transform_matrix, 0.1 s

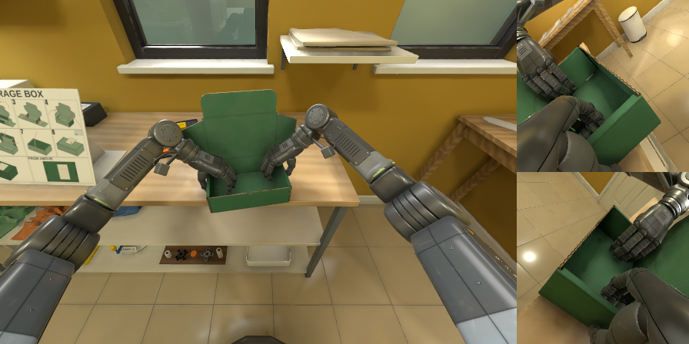R 603 -67 828, 6 1 -100, -18 98 0, 32, tips 16 27 124, 21 72 125, 4 75 125, -13 75 122, -27 72 109. L 558 129 816, 0 -3 -100, 1 100 -3, 52, tips 15 -13 125, 21 -79 125, 4 -81 125, -13 -81 122, -27 -82 110. Base. Head 0 35. Camera 156 0 1277, 72 0 -69, 0 -100 0
right matrix: -0.981 -0.184 0.058 0.603 -0.183 0.983 0.012 -0.067 -0.060 0.001 -0.998 0.828; gripper: 0.032; thumb: 0.016 0.027 0.124; index: 0.021 0.072 0.125; middle: 0.004 0.075 0.125; ring: -0.013 0.075 0.122; little: -0.027 0.072 0.109
left matrix: -1.000 0.007 0.002 0.558 0.007 0.999 -0.035 0.129 -0.002 -0.035 -0.999 0.816; gripper: 0.052; thumb: 0.015 -0.013 0.125; index: 0.021 -0.079 0.125; middle: 0.004 -0.081 0.125; ring: -0.013 -0.081 0.122; little: -0.027 -0.082 0.110
base: 0.000 0.000 0.000
head: 0.002 0.612

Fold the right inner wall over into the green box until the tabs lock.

right matrix: -0.981 -0.184 0.066 0.605 -0.184 0.983 0.012 -0.067 -0.067 0.000 -0.998 0.826; gripper: 0.015; thumb: 0.016 0.031 0.123; index: 0.021 0.066 0.124; middle: 0.004 0.072 0.125; ring: -0.013 0.073 0.122; little: -0.027 0.070 0.109
left matrix: -1.000 0.008 -0.008 0.556 0.008 1.000 0.004 0.133 0.008 0.004 -1.000 0.800; gripper: 0.051; thumb: 0.015 -0.014 0.125; index: 0.021 -0.078 0.126; middle: 0.004 -0.081 0.127
